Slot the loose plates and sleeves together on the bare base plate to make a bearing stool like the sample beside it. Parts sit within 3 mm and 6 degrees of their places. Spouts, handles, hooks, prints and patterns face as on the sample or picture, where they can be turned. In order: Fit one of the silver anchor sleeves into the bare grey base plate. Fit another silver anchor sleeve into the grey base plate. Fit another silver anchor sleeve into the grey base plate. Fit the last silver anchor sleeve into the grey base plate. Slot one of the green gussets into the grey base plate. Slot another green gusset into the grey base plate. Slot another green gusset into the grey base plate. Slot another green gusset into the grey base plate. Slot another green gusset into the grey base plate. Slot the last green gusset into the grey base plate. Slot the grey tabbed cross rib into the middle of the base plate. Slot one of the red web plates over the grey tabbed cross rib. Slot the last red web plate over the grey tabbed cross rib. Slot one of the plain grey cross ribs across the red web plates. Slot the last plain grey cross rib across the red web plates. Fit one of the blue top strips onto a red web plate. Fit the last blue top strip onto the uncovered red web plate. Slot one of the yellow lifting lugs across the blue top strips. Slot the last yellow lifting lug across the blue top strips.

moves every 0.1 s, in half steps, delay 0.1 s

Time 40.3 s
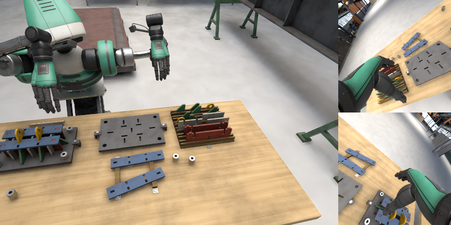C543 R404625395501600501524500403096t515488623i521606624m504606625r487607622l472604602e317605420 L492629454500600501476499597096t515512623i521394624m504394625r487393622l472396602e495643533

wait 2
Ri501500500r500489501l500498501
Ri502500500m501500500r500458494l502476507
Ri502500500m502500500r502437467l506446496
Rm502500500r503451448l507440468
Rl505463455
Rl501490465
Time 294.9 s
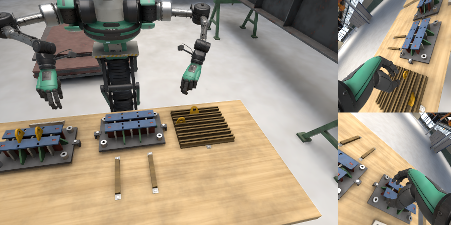C543 R386643417501600500518500402052t515513624i524580625m506580625r490540566l479539560e310595494 L530654453502600500552499585018t515470625i524436625m506436625r490459562l478460557e552594554

R409454534 L504496504507540492500r500500502l500500502
R426462529 L506498506507538492500
R444472522 L506498506506538494500r500500502l501500501
R469484512 L506498506506540494500r500501501
L506498504508540495500r500501501
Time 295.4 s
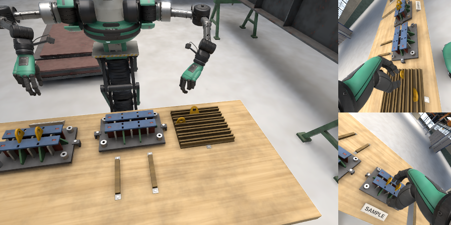C543 R367634424501600500519500402052t515513624i524580625m506580625r490540566l479539560e302593509 L531653454508600504578492562020t515471625i524436625m506436625r490459565l479460559e551594547

L508498505509540493500
R500500498 L508500507507538492500
L507500509505538492500e496492478
L507500511503538492500
L507498511501540490500
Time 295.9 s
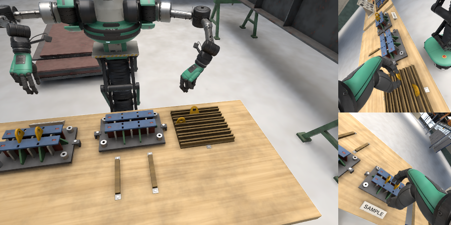C543 R366634424501600500519500402052t515513624i524580625m506580625r490540566l479539560e302593509 L533653456515599505593484532020t515471625i524436625m506436625r490460566l479460559e550592540

L507498511501540490500
L507500511501540490500
L507500511501538490500
L507500511501538490500
L507500511501540492500
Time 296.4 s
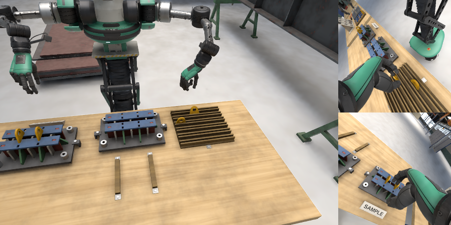C543 R366634424501600500519500402052t515513624i524580625m506580625r490540566l479539560e302593509 L536652458523597499597477502020t515471625i524436625m506436625r490460566l479460559e549592538

L507500511499540492500
L507500511499540490500
L507498511499538490500
L507498511501538490500e498492494
L509500511499538492500e500490498
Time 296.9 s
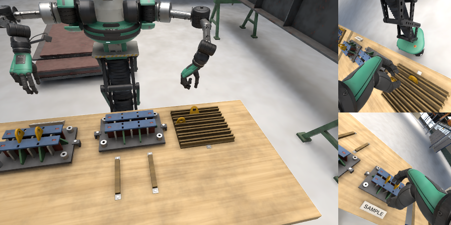C543 R366634424501600500519500402052t515513624i524580625m506580625r490540566l479539560e302593509 L538652460528595489590469469020t515471625i524436625m506436625r490460566l479460559e549592536

L507500511499540492500
L509502513497540492500
L509500511494538494500
L509502511492538495500
L509502513492538495500
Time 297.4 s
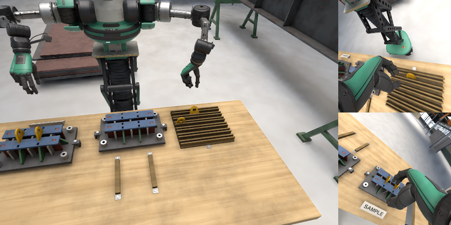C543 R366634424501600500519500402052t515513624i524580625m506580625r490540566l479539560e302593509 L540652462529593476572463442020t515471625i524436625m506436625r490460566l479460559e549591538

L509502513492540493500
L509502511492540493500
L509504511494540496500
L509506511494538496500
L509508509492538495500
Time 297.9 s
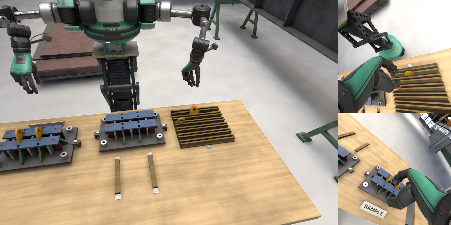C543 R366634424501600500519500402052t515513624i524580625m506580625r490540566l479539560e302593509 L542653465521589460544455422020t515471625i524436625m506436625r490460566l479460559e551592544

L509508509492538493500
L511514511492538493500
L511524511494534496500
L509554509496524498500
L506588504
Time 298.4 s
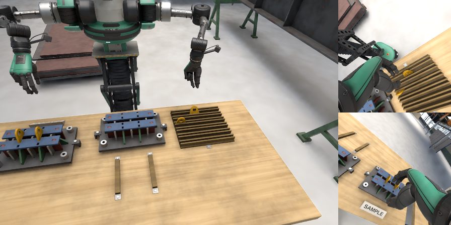C543 R366634424501600500519500402052t515513624i524580625m506580625r490540566l479539560e302593509 L544657467510586450517449416020t515471625i524436625m506436625r490460566l479460559e551594550

L502606502e499512488
L500604500e497510480
L500580500
L500556502
L498528502
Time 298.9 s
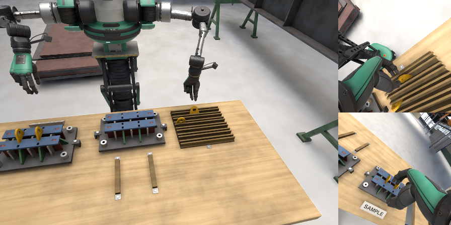C543 R366634424501600501519500402052t515513624i524580625m506580625r490540566l479539560e302593509 L545679467509586450514449415020t515471625i524436625m506436625r490460566l479460559e551596546

hold
L500502500
hold
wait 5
R502500498
hold
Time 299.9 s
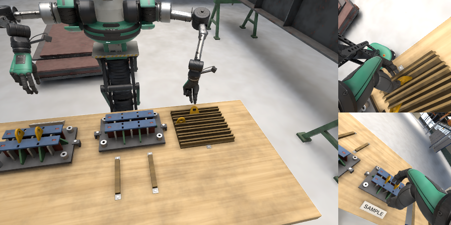C543 R366634424501600500519500402052t515513624i524580625m506580625r490540566l479539560e302593509 L545683467509586450515449415020t515471625i524436625m506436625r490460566l479460559e551597545

hold
hold
L500500500
L500504498
L500508494
L501510492
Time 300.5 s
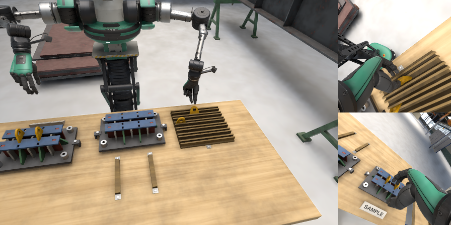C543 R367634424501600500519500402052t515513624i524580625m506580625r490540566l479539560e302593509 L545684467509586449515449415020t515471625i524436625m506436625r490460566l479460559e551597545

L500510494
L500510494498500500500
L500510494
L500510494
L502510494
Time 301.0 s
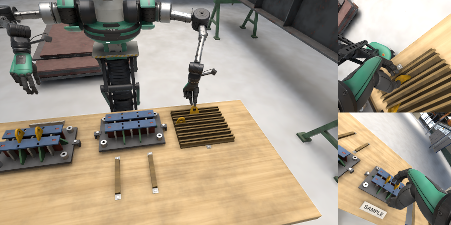C543 R367634424501600500519500402052t515513624i524580625m506580625r490540566l479539560e302593509 L545687465509585449515448416020t515471625i524436625m506436625r490460566l479460559e550598542

L502510494
L500510494
L500510494
L500508494
hold
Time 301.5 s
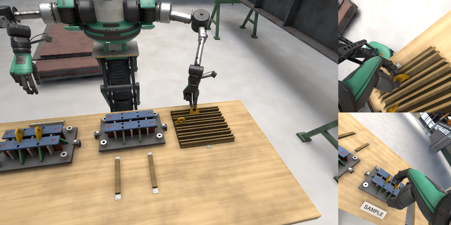C543 R367634424501600500519500402052t515513624i524580625m506580625r490540566l479539560e302593509 L545689464509585449515448416020t515471625i524436625m506436625r490460566l479460559e550599540

hold
hold
Lt500493500i500505500m500505500
hold
Lt500493500i500505500m500505500
Lt500494500i500506500m500505500
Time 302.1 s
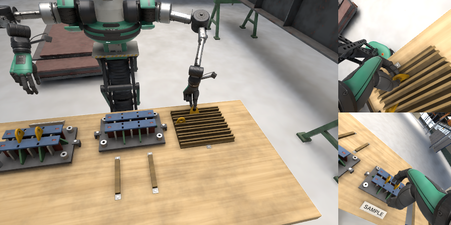C543 R367634424501600500519500402052t515513624i524580625m506580625r490540566l479539560e302593509 L545690463509585449515448416010t515465625i524440625m506440625r490460566l479460559e549599540

Lt500494500i500505500m500505500
Lt500499500m500506500
Lt501492497i499504498m500503498
Lt501484494i498506497m500505496r500500497l500500498
Lt502478491i498508496m499507495
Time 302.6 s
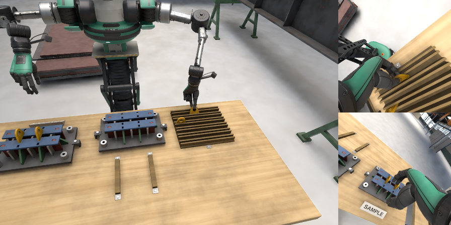C543 R367634424501600500519500402052t515513624i524580625m506580625r490540566l479539560e302593509 L545689464509585449515448416004t515463625i524444626m506444626r490460566l479460559e550599540

Lt502481493i498509497r500500497l501500497
L500494502r500500497
L500486502l501500498
L500476500r500500497l500500498
L500464500
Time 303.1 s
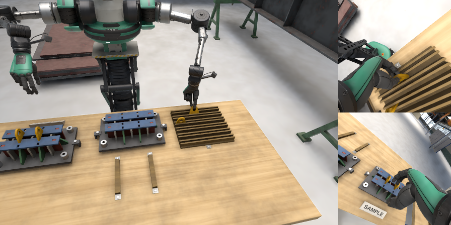C543 R367634424501600500519500402052t515513624i524580625m506580625r490540566l479539560e302593509 L545689464509585449515448416003t515461625i524444626m506444625r490460561l479460556e550599540

L500452500r500499497l500500498
L500440500
L500426500r500499498l500499498
L500414500
L500408500r499499498
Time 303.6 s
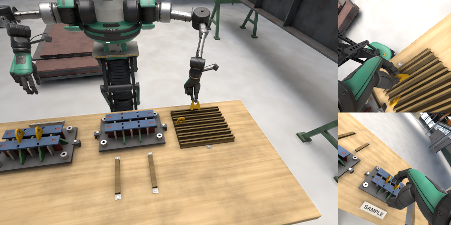C543 R367634424501600500519500402052t515513624i524580625m506580625r490540566l479539560e302593509 L545676464509585449515448416003t515461625i524444626m506444625r490459558l479460553e551596544

L500408500
L500412500r499499499l500499499
L500422500
L500436500e502482500
L500448500
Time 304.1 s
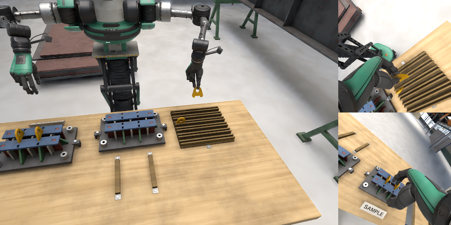C543 R367634424501600500519500402052t515513624i524580625m506580625r490540566l479539560e302593509 L545654463509585449515448416003t515461625i524444626m506444625r490458556l478458551e551593547

L500460498
L498474500
L498484500
L500492500
hold
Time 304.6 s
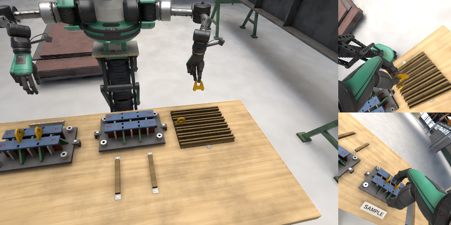C543 R367634424501600501519500402052t515513624i524580625m506580625r490540566l479539560e302593509 L545645463509585449515448416003t515461625i524444626m506444625r490458556l478458551e551590547

hold
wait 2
L486496495
L475492490500498500500
L467492486504488500500
L465494484508478503500
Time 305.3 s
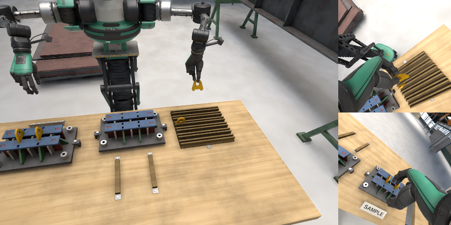C543 R367634424501600500519500402052t515513624i524580625m506580625r490540566l479539560e302593509 L542644462510586449516448416003t515461625i524444626m506444625r490458556l478458551e551590545

L450498476510470505500
L434498469510466505500
L424498463512462505500
Re498500500 L422498463512462505500e473488430
L420498462512462505500t501482493i498510496r500499500
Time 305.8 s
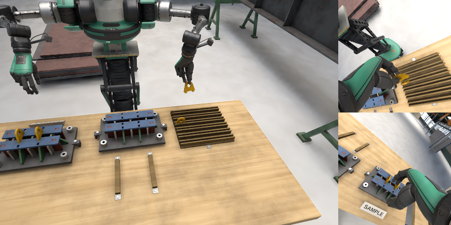C543 R367634424501600500519500402052t515513624i524580625m506580625r490540566l479539560e302593509 L528644455520590462541457420003t515461625i524444626m506444625r490458556l478458551e546588529

L422498463510464507500
L422498463509464509500
L424498465509462509500
L424498465507462509500e466496447
L424498463505462510500
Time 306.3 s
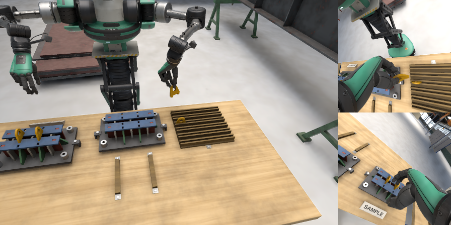C543 R367634424501600500519500402052t515513624i524580625m506580625r490540566l479539560e302593509 L511644447525594476565466432002t514461625i524444625m506443625r490457556l478458551e539588516

L424498463505464510500
L424496463507464513500
L424498465507462511500
L424500463505462510500
L424500465505464512500e466502470
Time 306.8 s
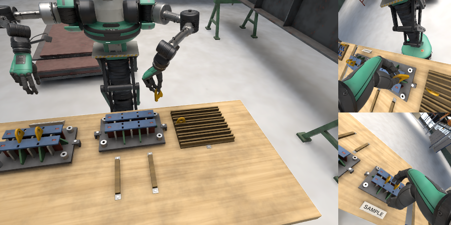C543 R367634423501600500519500402052t515513624i524580625m506580625r490540566l479539560e302593509 L490644438522597492588477458002t514461625i524444625m506443625r490457556l478458551e528589503

L426498465503464512500
L426496465501462512500
L426500465501462512500
L426498465499462514500
L428500465499464514500e477504484
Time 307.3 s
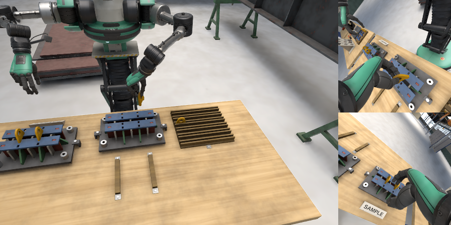C543 R367634424501600500519500402052t515513624i524580625m506580625r490540566l479539560e302593509 L472644429514599500598486485002t514461625i524444625m506443625r490457556l478458551e522590498

L432502467499464514500e479504485
L436508469499464512500t503482493e481506487
L450532476499472510500e485520489
L461556483500482506500e483526489
L483572491e486532493
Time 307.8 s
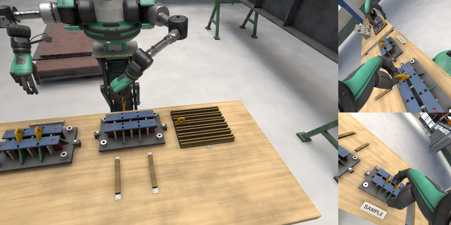C543 R367634424501600500519500402052t515513624i524580625m506580625r490540566l479539560e302593509 L455647422503600503599496515002t514461625i524444625m506443625r490457556l478458551e516593494

L494568498e492530497
L502552500
R500500502 L500536502
L500516500
hold
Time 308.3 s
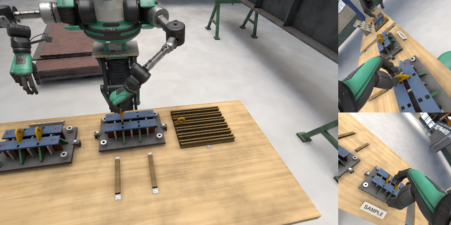C543 R367634424501600500519500402052t515513624i524580625m506580625r490540566l479539560e302593509 L453661420502600503598497518002t514461625i524444625m506443625r490457556l478458551e513599493

hold
hold
hold
L500500502498498502500
L500502502498496502500
L500506500498496502500
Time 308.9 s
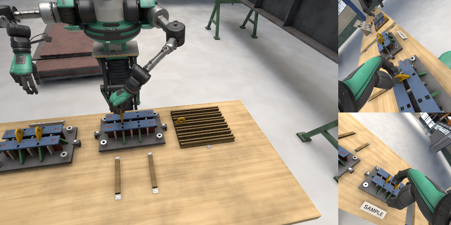C543 R367634424501600500519500402052t515513624i524580625m506580625r490540566l479539560e302593509 L453663421501600502598498519002t514461625i524444625m506443625r490457556l478458551e514600494

L500508500498496502500
L500508500498496502500
L500506500498496502500
hold
hold
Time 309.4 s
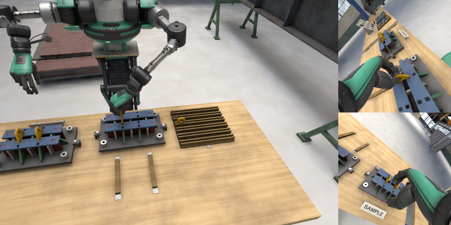C543 R367634424501600500519500402052t515513624i524580625m506580625r490540566l479539560e302593509 L453665420500600501598500522002t514461625i524444625m506443625r490457556l478458551e515601495

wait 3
L500500500
L500506502502498500500
L500510502
L500512502
L498510500
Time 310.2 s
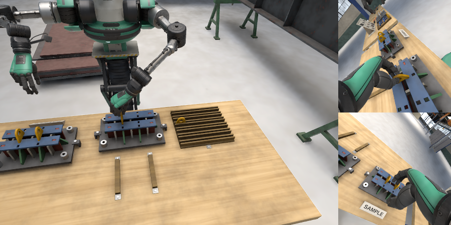C543 R367634424501600500519500402052t515513624i524580625m506580625r490540566l479539560e302593509 L453666420500600502597500523002t514461625i524444625m506443625r490457556l478458551e515602494

hold
L500500500
hold
Lt504482493i497510496
hold
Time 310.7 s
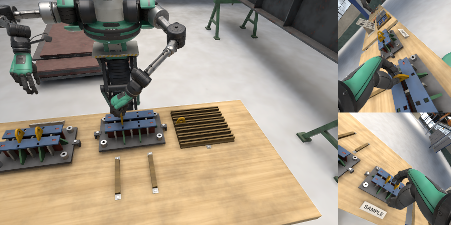C543 R367634424501600500519500402052t515513624i524580625m506580625r490540566l479539560e302593509 L452667420500600502597500523002t515461625i524444625m506443625r490457556l478458551e515603494

hold
Lt502491497i499505498m500504498
Lt499500500i501500500m500501500
L500498500t500501500i501499500m500499500
Lt500501500i500498500m500498500
Lt500501500i500498500m500497500
Lt500502500i500497500m500497500
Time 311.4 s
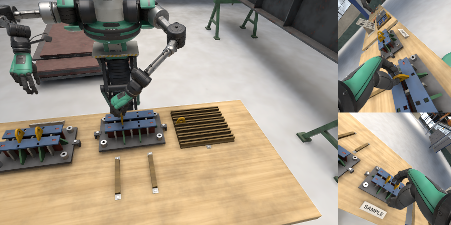C543 R367634424501600500519500402052t515513624i524580625m506580625r490540566l479539560e302593509 L452667420500600502597500523006t514464625i524443625m506442625r490457556l478458551e515603494

Lt501506500i500495500m500495500r500502503l501502502
Lm500497500r500503504l501503503
Lt501503499r500502507l500502505
hold
L500490500r500500504l501500503
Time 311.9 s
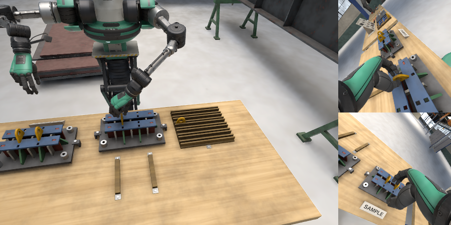C543 R367634424501600500519500402052t515513624i524580625m506580625r490540566l479539560e302593509 L452667420500600502597500523017t515469625i524437625m506437625r490460561l478461555e515603494

L500472500l501500502
L510452503r500500502
L530438508500496500500r500500502l500500502e529464514
L541446511500486500500
L541470511498472500500
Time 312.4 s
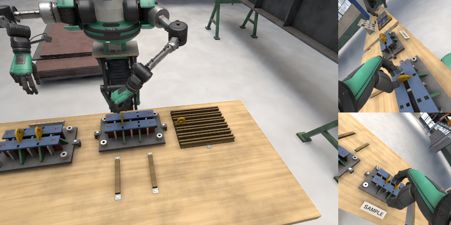C543 R366634424501600500519500402052t515513624i524580625m506580625r490540566l479539560e302593509 L455659421500600501597500524017t515469624i524437625m506437625r490460565l479461558e518599496

L543500511500464500500
L553512512500460500500
L563520514500460500500
L567520517498460502500e551486552
L569520517498460502500
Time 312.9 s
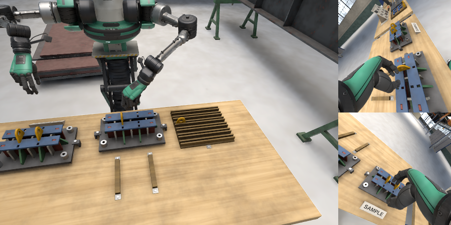C543 R367634424501600501519500402052t515513624i524580625m506580625r490540566l479539560e302593509 L469658424500600500584500554017t515469624i524437625m506437625r490460566l478461559e532594508

L569518517498458500500
L569520517500458500500
L567520517500460500500
L569520517500460500500
L569520517498460500500e525490542
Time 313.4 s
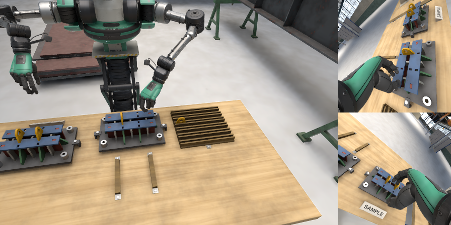C543 R367634424501600500519500402052t515513624i524580625m506580625r490540566l479539560e302593509 L486663428499600499560501580017t515469624i524437625m506437625r490460566l478461559e541592519

L569520517498460500500
L567520517500460500500
L567518517500458500500
L569520517500458500500
L569522517498458500500
